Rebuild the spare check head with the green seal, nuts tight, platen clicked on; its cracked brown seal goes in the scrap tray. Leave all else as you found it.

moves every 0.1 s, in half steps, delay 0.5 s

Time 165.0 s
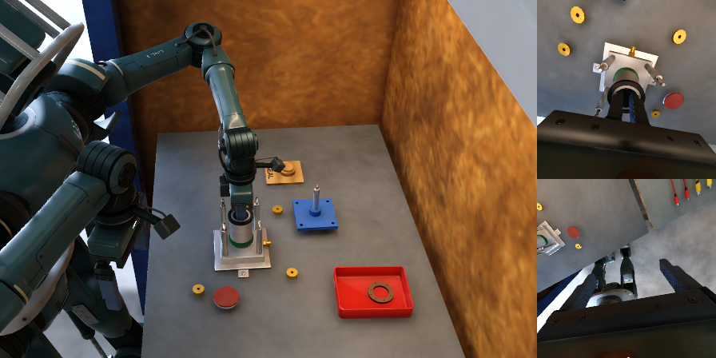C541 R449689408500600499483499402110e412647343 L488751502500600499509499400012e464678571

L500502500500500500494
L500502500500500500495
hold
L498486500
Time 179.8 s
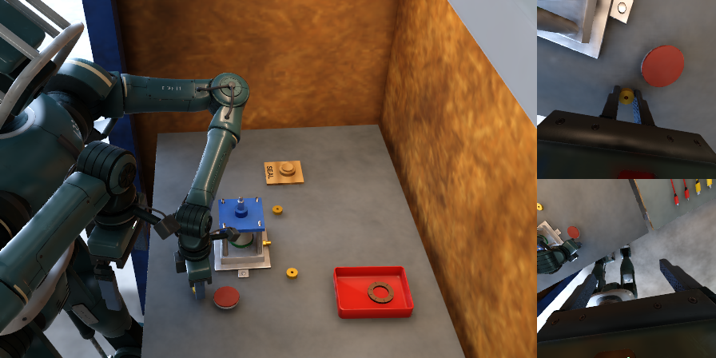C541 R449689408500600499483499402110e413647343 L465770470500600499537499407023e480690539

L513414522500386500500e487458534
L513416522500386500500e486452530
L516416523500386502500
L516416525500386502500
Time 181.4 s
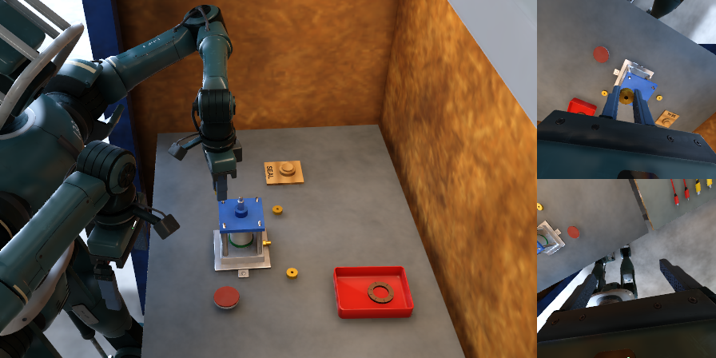C541 R449689408500600499483499402110e412647344 L478722489499600500452500588023e468664564

L500508500500476498500
L500500500500496500500
hold
hold
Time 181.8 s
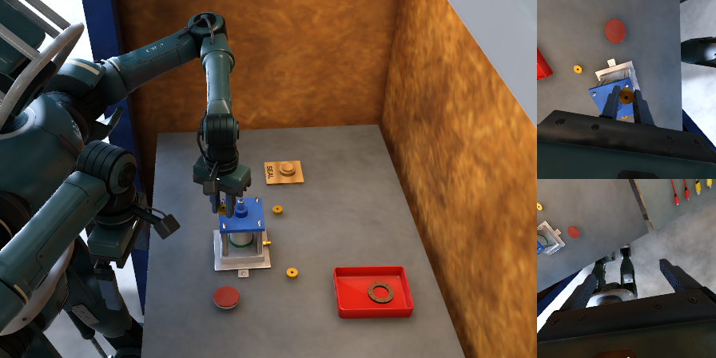C541 R449689408500600499483499402110e412647344 L479736490499600500403499525023e468668564

L499508504
L500516508
L500520508
L501520504
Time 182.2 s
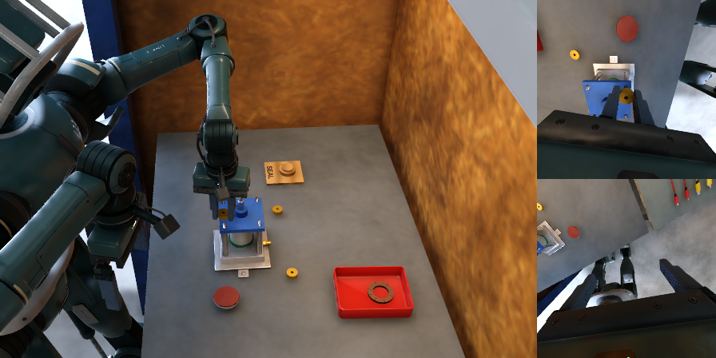C541 R449689408500600499483499402110e412647343 L479737490500600500401500514023e469669564

L500518500
L500514500
L500510500
L500510500
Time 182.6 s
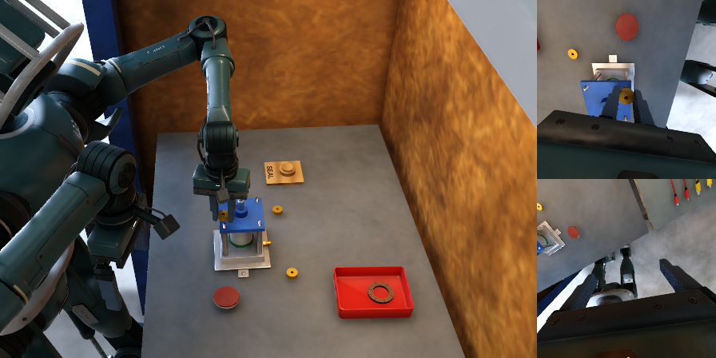C541 R449689408500600499483499402110e412647343 L479740491499600500401499514023e468670565

L500510500
L500510500
L500506500
hold
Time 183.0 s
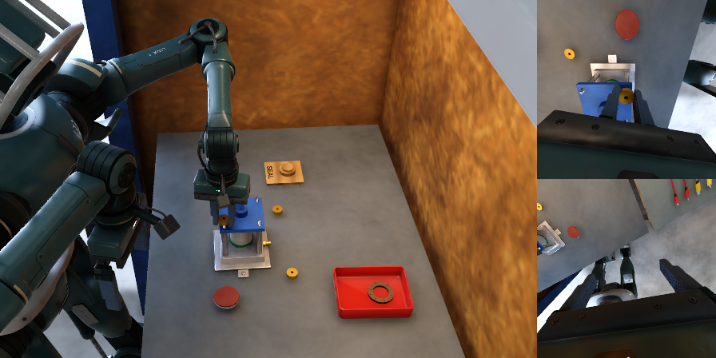C541 R449689408500600499483499402110e412647343 L479743491499600500401500514023e469672565

hold
L500504500500546500500
L500504500500592500500e500496500
L500504500500612500500
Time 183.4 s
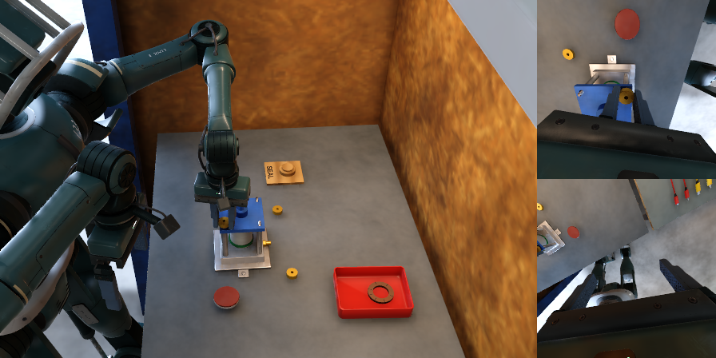C541 R449689408500600499483499402110e413647343 L479744491499600499401500514023e469673564

L500504500500614500500
L502504500500614500500
L502504500500614500500e501500498
L502504500498614500500
L501504498498614500500
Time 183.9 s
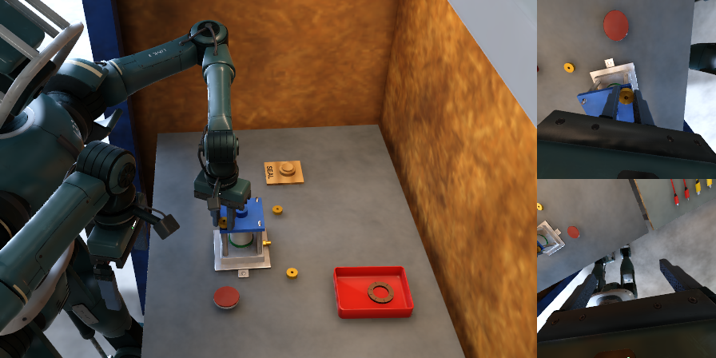C541 R449689408500600499483499402110e412647344 L478744491499600500422500562023e469672564

L503504497500614500500e501496498
L503504495498614500500
L503504495498612500500
L503504495498614500500
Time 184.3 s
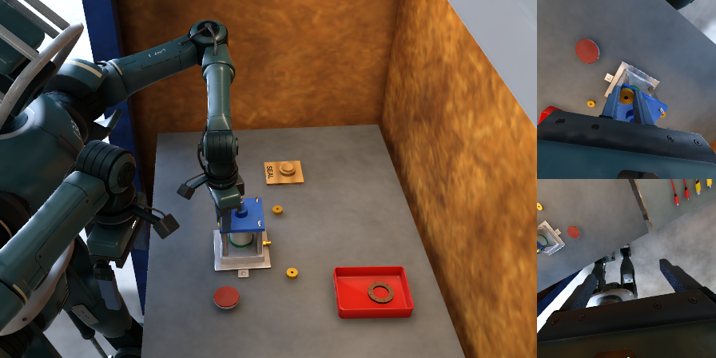C541 R449688408500600499483499401110e413647344 L478744492499600500483500599023e469673565

L501504496498614500500e501500498
L501504494498614500500
L501504494498614500500
L501504494498614500500
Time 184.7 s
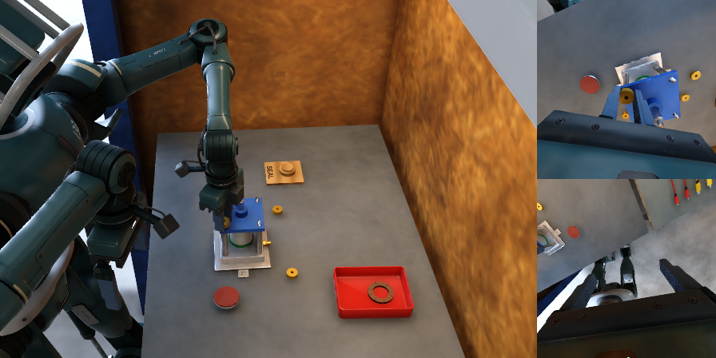C541 R449689408500600499483499402110e412647344 L478744492500600500562500579023e469672565

L499504494498614500500e501496496
L498504492499614502500
L498504492500614502500
L497504495500614500500
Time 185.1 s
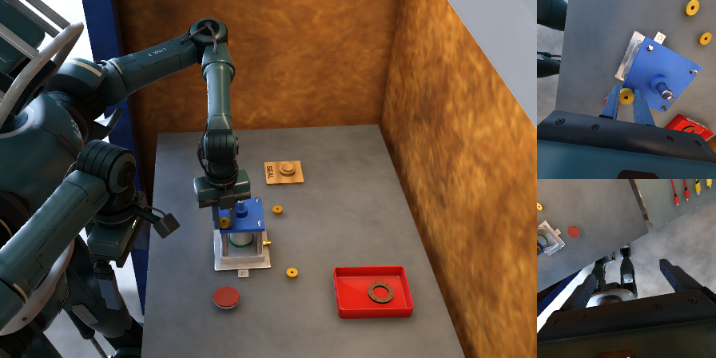C541 R449689408500600499483499401110e413647343 L479744492500600500600500508023e469672565

L497504495499614502500
L497504495500614502500e502496500
L495504495499614502500
L495504497500616502500
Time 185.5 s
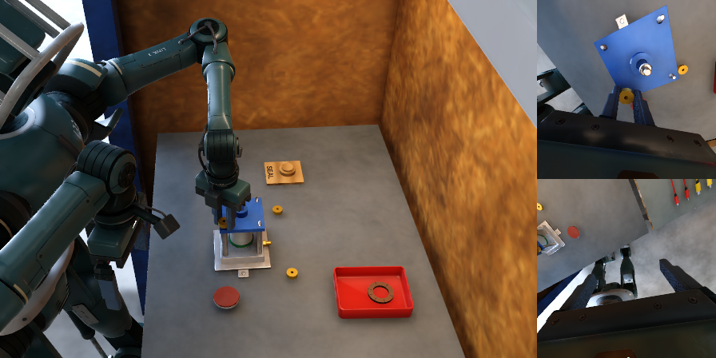C541 R449689408500600499483499402110e412647344 L479744492500600500573500431023e469672564

L495504497500614502500
L495504497500614502500e502500500
L496504499500614502500
L496502499500606502500
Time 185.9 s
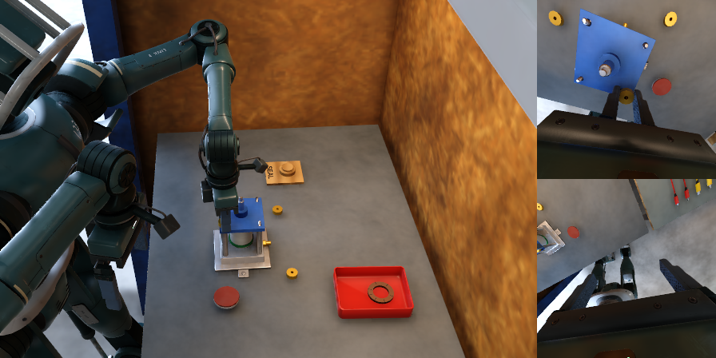C541 R449689408500600499483499402110e412647344 L479744492500600500488500401023e469672564

L498502499500568502500
hold
hold
hold
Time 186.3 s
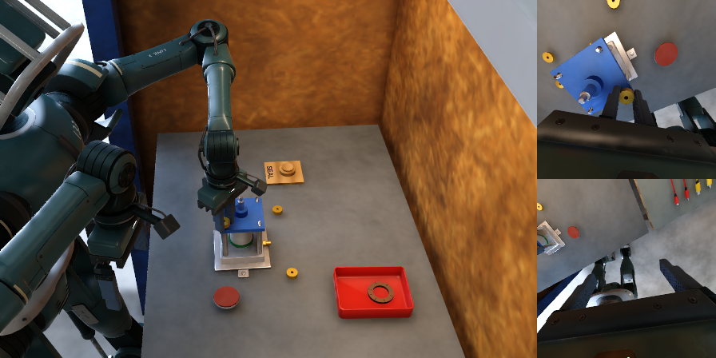C541 R449689408500600499483499402110e412647344 L479744491500600499425500434023e469672564

L498504500500502502511
hold
hold
hold
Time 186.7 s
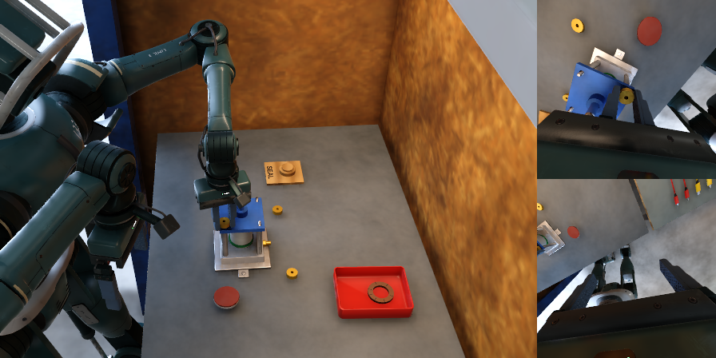C541 R449689408500600499483499402110e412647344 L479744491500600499405500469023e469673564

L500500500500474500500e501494496
L500500500500428500500
L502500500500396500500
L500500500500386500500e500496498
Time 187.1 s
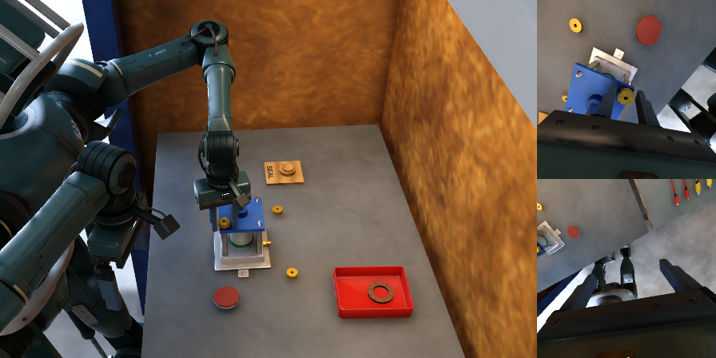C541 R449689408500600499483499402110e412647343 L479745491499600499405499470034e469673564

L500500500500384500500
L500498500500384500500
L500500500500384500500
L500500500502384500500
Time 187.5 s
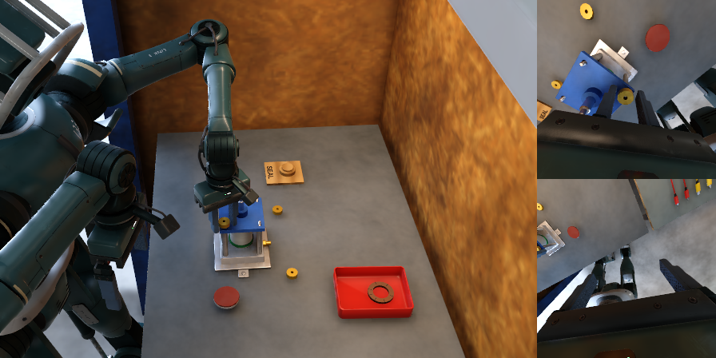C541 R449689408500600499483499402110e412647343 L479745491499600499435499424034e469673564

L500500500500384500500e501496496
L500500500500386500500
L500500500500386500500
L500500500500384500500
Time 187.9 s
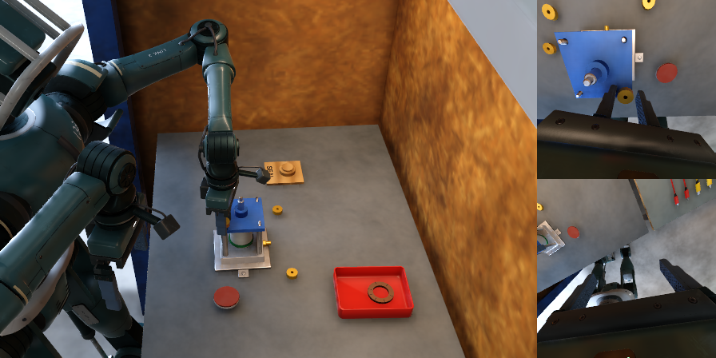C541 R449689408500600499483499402110e412647344 L479745491499600499505499400034e469673564

L500500500500384500500e500498500
L500502500500384500500
L500500500500384500500
L500500500500384500500e499500502
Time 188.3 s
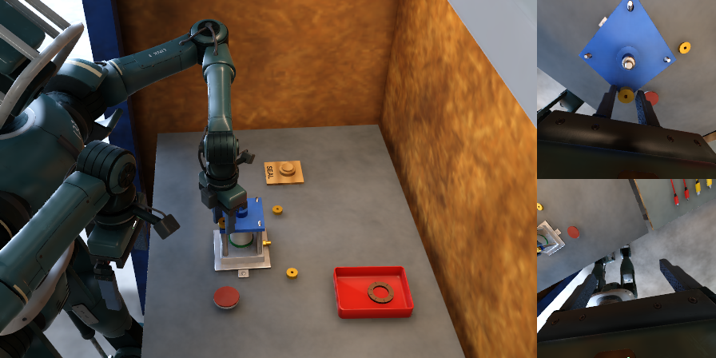C541 R449689408500600499483499402110e412647344 L479745491499600500578500438034e469673564

L500500500500386500500
L500500500500386500500
L500500500500384500500e501498496
L500500500502384500500
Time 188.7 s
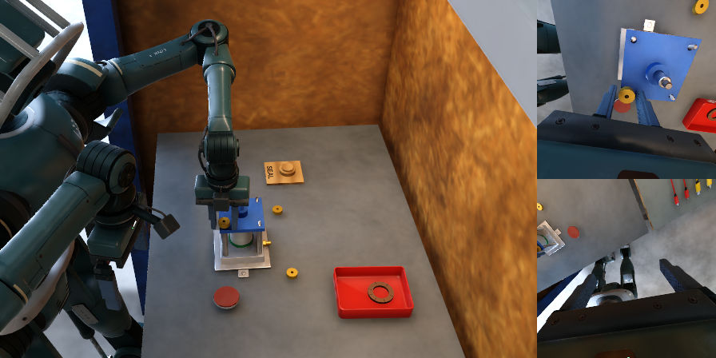C541 R449689408500600499483499402110e413647343 L479745491499600499598501519034e469673564

L500500500502384500500
L500500500500384500500e500500500
L500500500500410500500
L500500500500456500500
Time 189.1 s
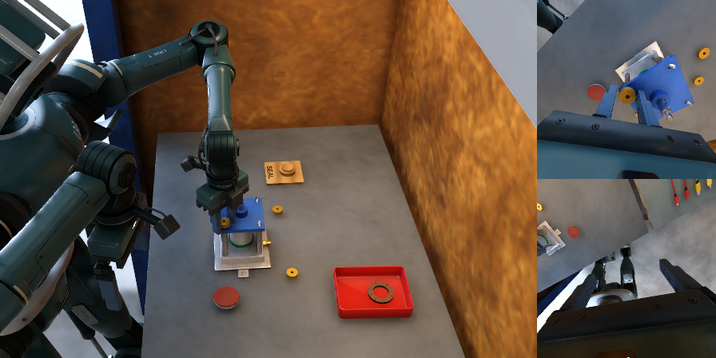C541 R449689408500600499483499402110e412647344 L479745491499600499550501586034e469673565

hold
hold
L500500500500500500466
hold
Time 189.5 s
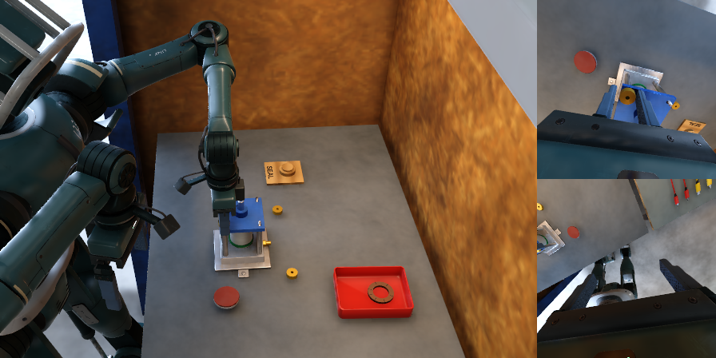C541 R449689408500600499483499402110e413647343 L479745491500600500474500597034e469673564

hold
hold
L501500498500508500500
L501500498498548500500
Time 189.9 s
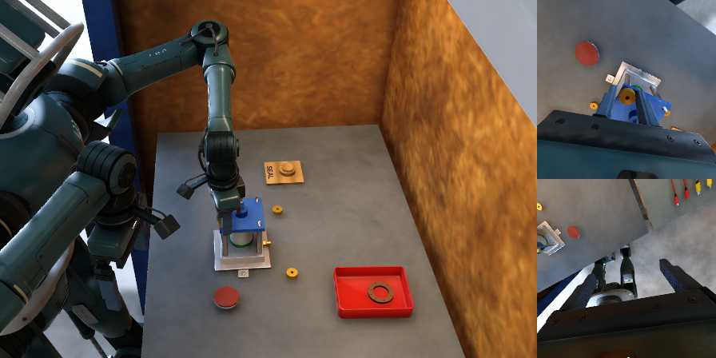C541 R449689408500600499483499402110e412647343 L479745491500600500469500595027e469673564

L501500498498592500500
L501500498498612500500e500494498
L501500498498616500500
L501500496498616500500
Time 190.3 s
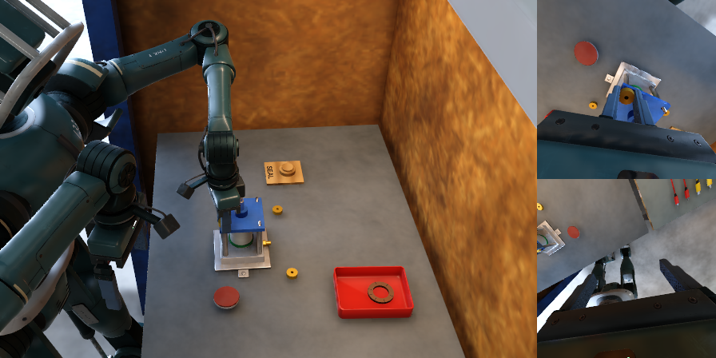C541 R449689408500600499483499402110e413647343 L479745492499600500475500597023e469673564

L501500496498618500500
L501500496498618500500
L501500496498618500500e500496500
L501500496498618500500
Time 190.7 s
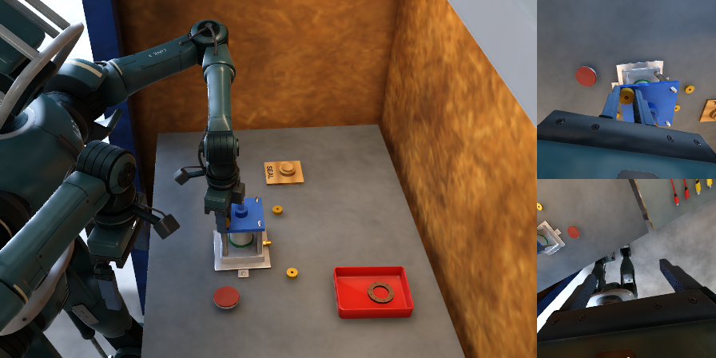C541 R449689408500600499483499402110e412647344 L479745492500600500543500590023e469672564

L499500496499618502500
L499500496499616502500
L499500496500616502500e502496500
L499500496500618502500
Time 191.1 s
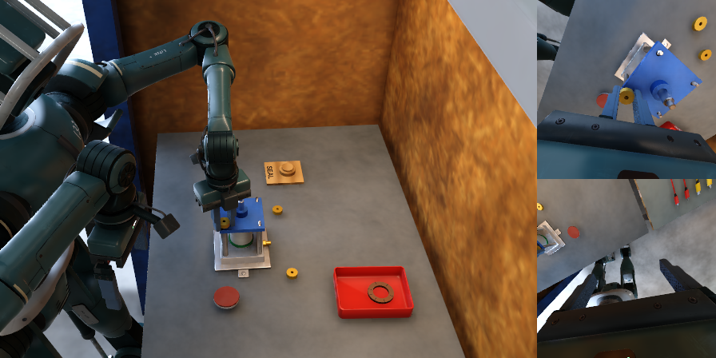C541 R449689408500600499483499401110e413647344 L479745492500600500596500526023e469673564

L499500496500618502500
L499500496499618502500
L499500496500618502500e501496498
L499498496500618502500
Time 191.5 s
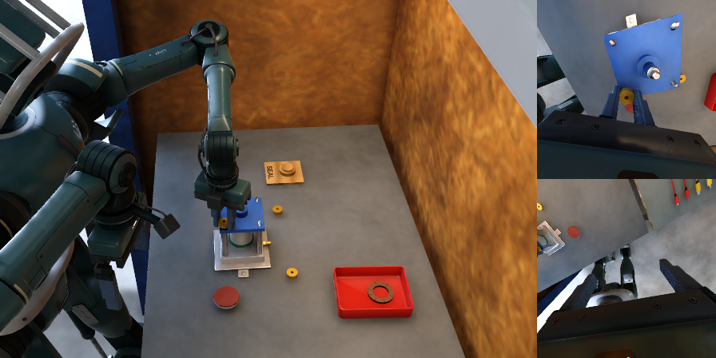C541 R449689408500600499483499402110e413647343 L479745492500600500577500436023e469673564

L499498496500616500500
L499498496500616500500e501496498
L500498498500618500500
L500498498500618500500
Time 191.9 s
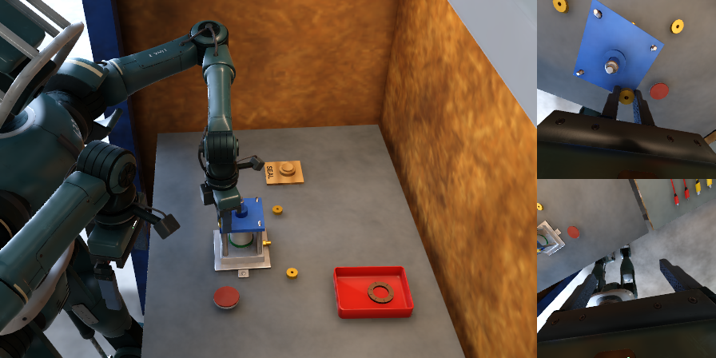C541 R449689408500600499483499402110e412647343 L479745492500600500512500401023e469673564

L500498498500610500500
L500498498500570500500
hold
L500498498500504500500
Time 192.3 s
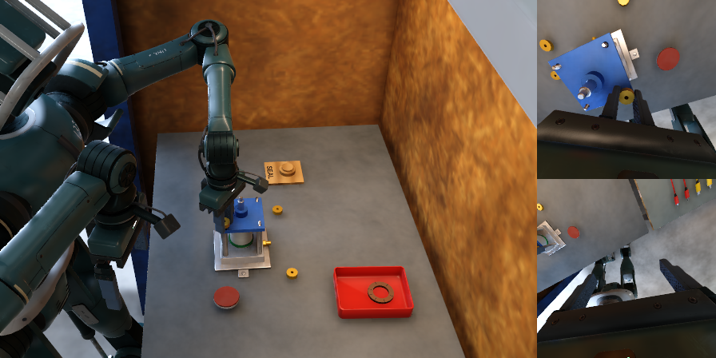C541 R449689408500600499483499402110e412647344 L479745492500600500433500426023e469672564

hold
L500498498500500500511
hold
hold
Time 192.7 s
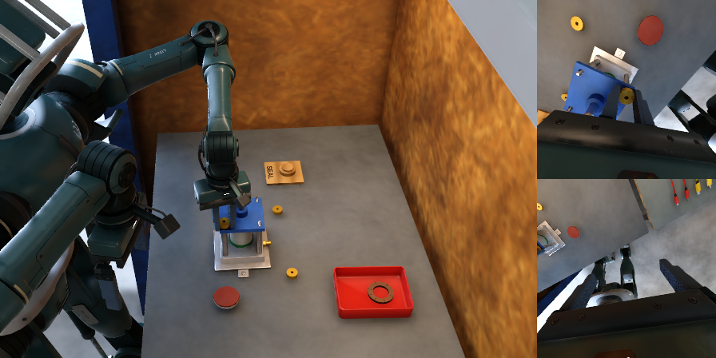C541 R449689408500600499483499402110e412647344 L479745491500600500405500469023e469673565

hold
L500500500500492502500e501494498
L500500500500452500500e501492496
L500500500500410500500
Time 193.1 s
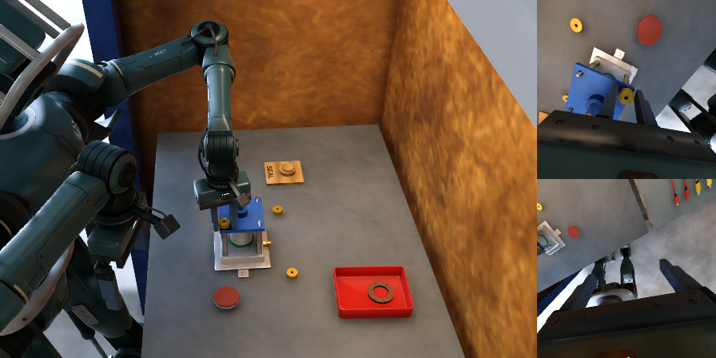C541 R449689407500600499483499402110e412647344 L479745491500600500405500469034e469673564

L500502500500390500500
L500500500500386500500
L500500500500384500500e500498500
L500500500500384500500
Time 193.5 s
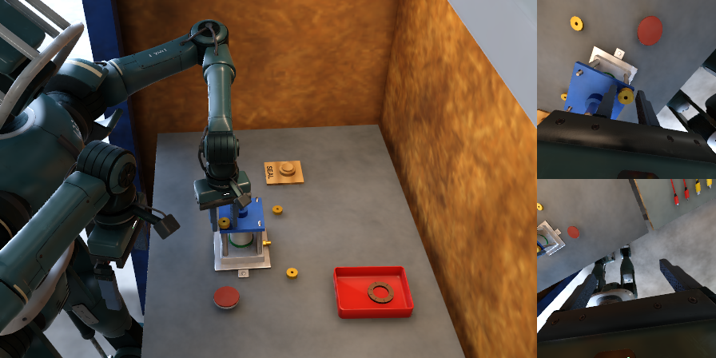C541 R449689408500600499483499402110e412647343 L479745491499600500410499456034e469672564

L500500500500384500500
L500500500500384500500e500496498
L500500500500384500500
L500500500500386500500
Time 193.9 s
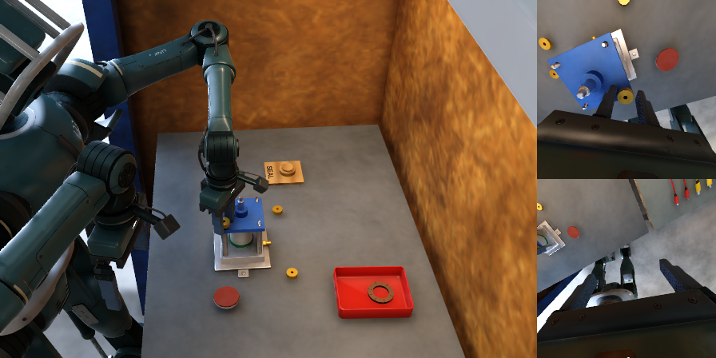C541 R449689408500600499483499402110e412647343 L479745491499600500483500401034e469673564

L500500500500386500500
L500500500500384500500e500498500
L500500500500384500500
L500500500500384500500
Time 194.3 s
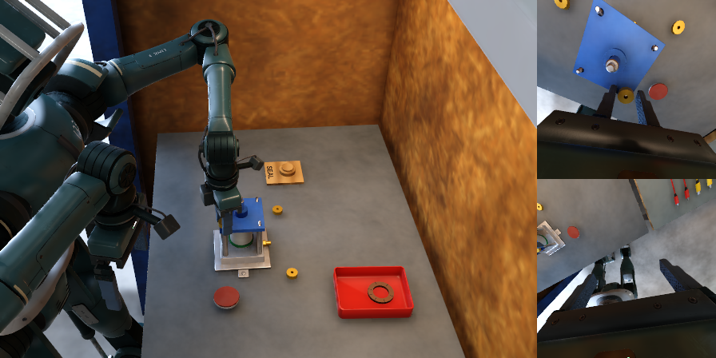C541 R449689408500600499483499402110e412647344 L479745491499600500563500423034e469672564

L500500500500384500500
L500500500500384500500e501496496
L500500500502384500500
L500500500502384500500
